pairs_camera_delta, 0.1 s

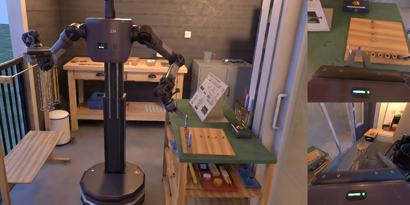R -562 -208 1365, 51 59 -62, -82 13 -55, 110. L 176 85 1663, 67 71 22, -3 33 -94, 24. Base. Camera 725, 4 -94 -33

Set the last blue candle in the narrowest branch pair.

R: position x=+0 y=+0 z=+0 rotation rx=+0.1 ry=+0.0 rz=+0.0 | L: position x=+0 y=+1 z=-1 rotation rx=+0.0 ry=+0.0 rz=+0.1 | base forward=+0 left=+0 turn_left=+0.0
